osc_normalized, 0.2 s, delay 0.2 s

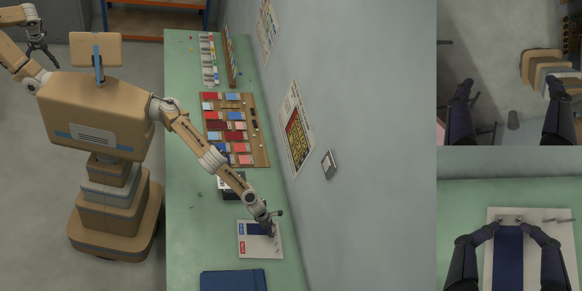R -220 -834 28, 8 -51 -85, -99 -16 1, 37, tips 0 -26 146, 0 27 147. L 288 413 235, 0 0 -100, 0 -100 0, 126, tips 0 75 146, 0 -74 147. Base. Camera -990 -480 1528, 62 -2 -79, 16 -98 15

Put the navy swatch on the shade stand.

[0.000, 0.000, 0.000, 0.000, 0.000, 0.000, 0.65, 0.000, -0.116, 0.053, 0.000, 0.151, 0.088, 0.000, 0.000, 0.000, 0.000, 0.000, 0.000, -1.00, 0.000, 0.000, 0.000, 0.000, 0.000, 0.000, 0.000, 0.000, 0.000]
